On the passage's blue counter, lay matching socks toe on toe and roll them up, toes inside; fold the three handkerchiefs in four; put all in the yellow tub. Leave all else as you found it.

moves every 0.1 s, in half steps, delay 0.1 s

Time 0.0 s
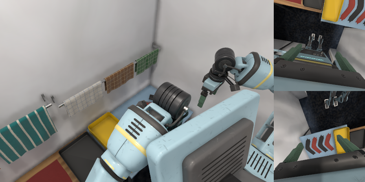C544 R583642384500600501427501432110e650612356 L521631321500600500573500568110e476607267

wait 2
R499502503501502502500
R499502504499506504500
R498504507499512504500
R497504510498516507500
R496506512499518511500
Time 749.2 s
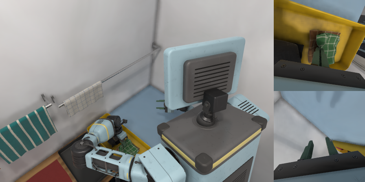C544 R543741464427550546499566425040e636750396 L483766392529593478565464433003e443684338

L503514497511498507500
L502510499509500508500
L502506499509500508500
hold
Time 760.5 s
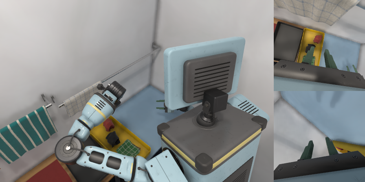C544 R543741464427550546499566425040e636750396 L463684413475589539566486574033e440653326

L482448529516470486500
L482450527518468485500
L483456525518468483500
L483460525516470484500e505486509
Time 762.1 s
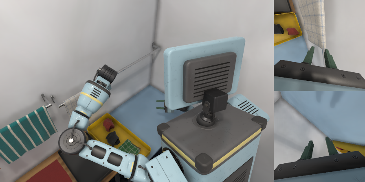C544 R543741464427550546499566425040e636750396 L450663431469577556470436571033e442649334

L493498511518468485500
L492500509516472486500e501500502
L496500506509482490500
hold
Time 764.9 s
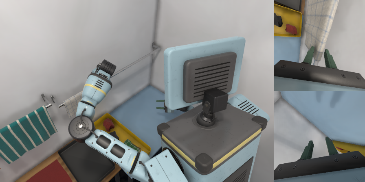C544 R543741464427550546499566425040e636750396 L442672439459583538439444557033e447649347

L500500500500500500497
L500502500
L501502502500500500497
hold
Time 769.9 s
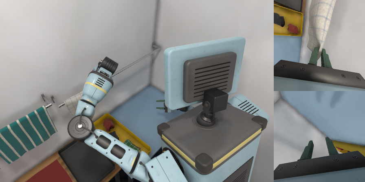C544 R543741464427550546499566425040e636750396 L445666436459583538439444557012e447646345

hold
L500500500500500500494
L500500500500500500494
L500500500500500500495
L500500500500500500495
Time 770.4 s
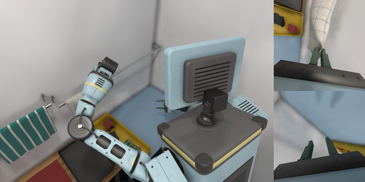C544 R543741464427550546499566425040e636750396 L445666436459583538439444557010e447646345

hold
hold
hold
hold
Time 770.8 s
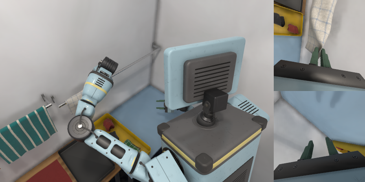C544 R543741464427550546499566425040e636750396 L445666436459583538439444557009e447646346

hold
hold
hold
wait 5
L500498500506504506500
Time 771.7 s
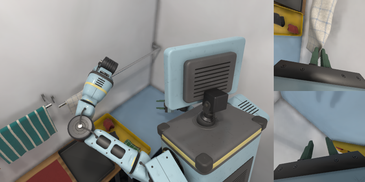C544 R543741464427550546499566425040e636750396 L445666436459583538439444557009e447646346

L501498497513508514500
L503498497516510516500
L503498497516510516500
L501498497516510516500
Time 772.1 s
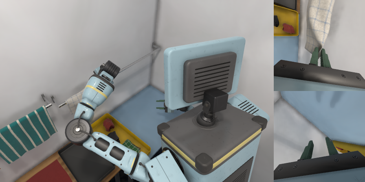C544 R543741464427550546499566425040e636750396 L445665436455576546447435555009e445647342

L502498499516510516500
L502498499516510516500e488510472
L503498497516510516500
L503496497516512516500
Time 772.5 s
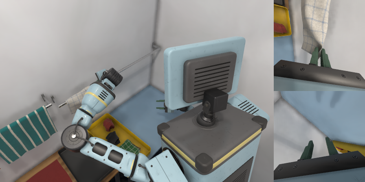C544 R543741464427550546499566425040e636750396 L446665435450564558459424550009e443650336

L501498497516510516500
L501498497517510518500
L504498499517510518500
L502498499516510516500
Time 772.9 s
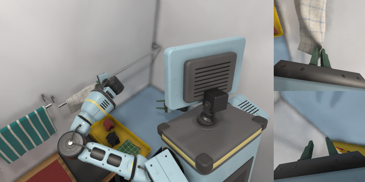C544 R543741464427550546499566425040e636750396 L446664435448550569473414543009e440653330

L501498497515510514500e494510475
L501498497510506509500
hold
hold
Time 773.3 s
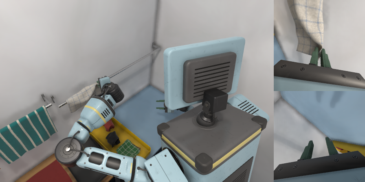C544 R543741464427550546499566425040e636750396 L447664434448538577484408535009e439656326

hold
hold
hold
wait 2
L499498503500500500510
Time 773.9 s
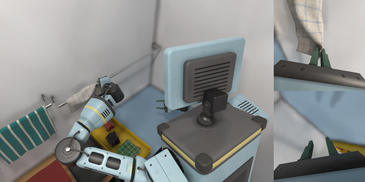C544 R543741464427550546499566425040e636750396 L447663434448538577485408535009e439656326

L497496505500500500509
L497498505
L499502503500500500493
L499506498
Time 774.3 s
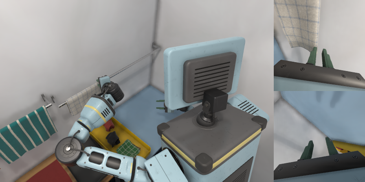C544 R543741464427550546499566425040e636750396 L446663435448538577485408535018e439655326

L499508498500500500496
L499508498
L501506497500500500497
hold
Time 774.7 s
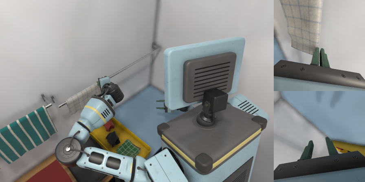C544 R543741464427550546499566425040e636750396 L446664435448538577485408535005e439656326

hold
hold
hold
hold
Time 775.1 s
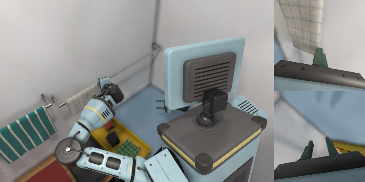C544 R543741464427550546499566425040e636750396 L446665435448538577485408535000e439656326

hold
hold
hold
hold
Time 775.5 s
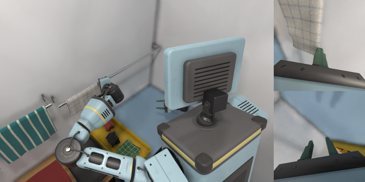C544 R543741464427550546499566425040e636750396 L446665435448538577485408535000e439656326

hold
hold
hold
hold
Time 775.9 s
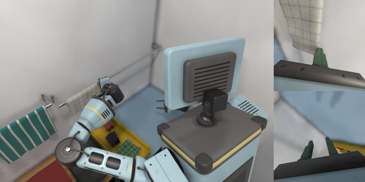C544 R543741464427550546499566425040e636750396 L446665435448538577485408535000e439656326

hold
hold
L504494499494496494510
L508488499485492486519
L511486501482488483500
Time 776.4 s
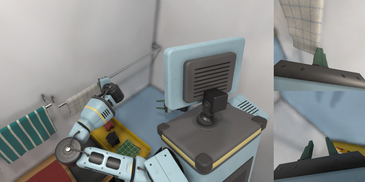C544 R542741464427550546499566425040e636750396 L447664434448540575483409536000e439656327

L509490501482488483516
L507494502482490483500
L505496503482490483500
L504500505482488483500e515478533
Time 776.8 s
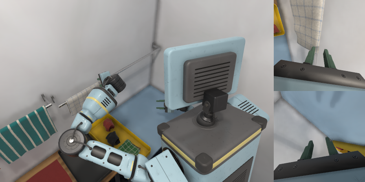C544 R543741464427550546499566425040e636750396 L449662435449556565468417546028e442651334

L503504508483486482504
L499508511483486480500
L498510513483488480500
L496514514483488482500
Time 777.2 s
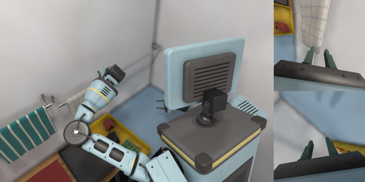C544 R543741464427550546499566425040e636750396 L449663436452571552453429553032e445647341

L495514510484488484500
L496508506490492489500
L499502503497498497503
L500500500500500500500
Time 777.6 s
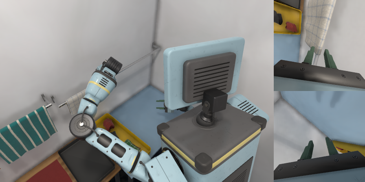C544 R543741464427550546499566425040e636750396 L448665439457581540441441555032e448646348

hold
hold
hold
L497506503
L493510504
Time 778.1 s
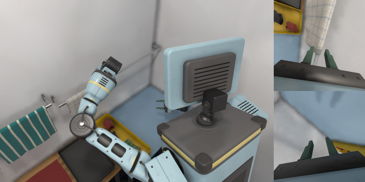C544 R543741464427550546499566425040e636750396 L448665439457581540441442555035e448646348

L492514507e500502500
L492512507
L492512509
L492518507
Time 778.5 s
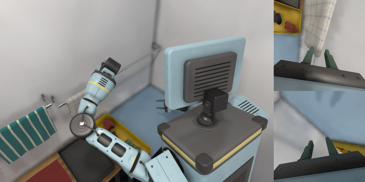C544 R543741464427550546499566425040e636750396 L446668440457581540441441555035e448646348

L494514506
L494512506
L492512507
L494514506
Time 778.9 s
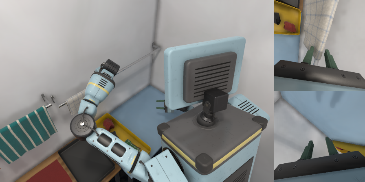C544 R543741464427550546499566425040e636750396 L445671442457581540441441555035e448648349

L495510504
hold
hold
hold
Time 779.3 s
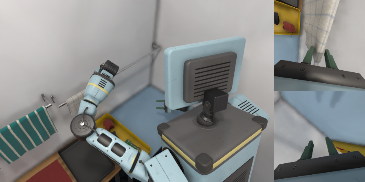C544 R543741464427550546499566425040e636750396 L444673442457581540441441555035e448649349

hold
hold
L500500500503500503494
L502500499506500506500
L502500499509500508494
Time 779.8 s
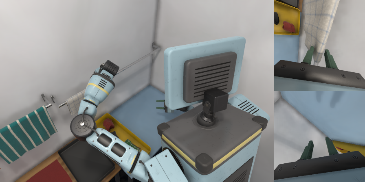C544 R543741464427550546499566425040e636750396 L444673442457580541441440555031e448649349

L500500500509500508495
L498500501504500507500
hold
L500500500500500500500
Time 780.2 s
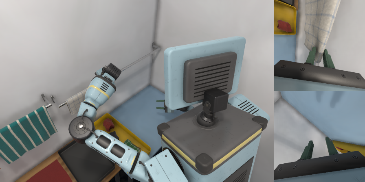C544 R543741464427550546499566425040e636750396 L444673442453576545444435552024e447650347

L500500500500500500494
hold
L502500499500500500494
hold
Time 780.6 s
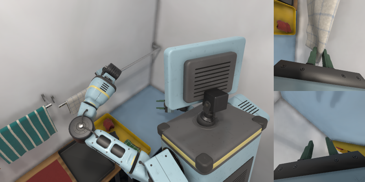C544 R543741464427550546499566425040e636750396 L444673442452575545445434552018e447650347

hold
hold
hold
hold
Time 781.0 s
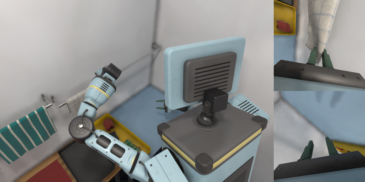C544 R543741464427550546499566425040e636750396 L444672442452575545445434552018e447650347

hold
hold
hold
hold
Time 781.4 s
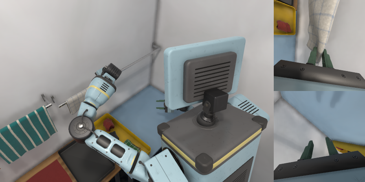C544 R543741464427550546499566425040e636750396 L444672442452575545445434552018e447650347

L501498497
L503496497
L506492494
L508488493
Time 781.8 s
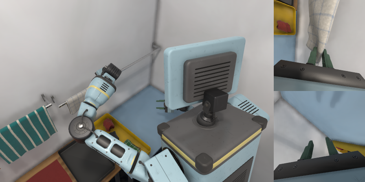C544 R543741464427550546499566425040e636750396 L444672442452575545445434552018e447650347

L509486490
L511484490
L511484490e501488496
L513484489e503482495
